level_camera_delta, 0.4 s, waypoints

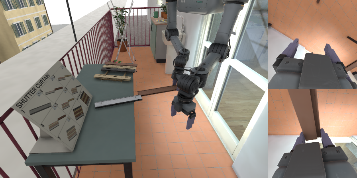R 300 624 983, -1 100 5, -25 -5 97, 55. L 217 548 559, 0 100 0, -50 0 87, 94. Base. Camera 639, -2 54 84, 100 3 0

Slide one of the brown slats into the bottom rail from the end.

R363501467495500498490 L500500500 B500500500
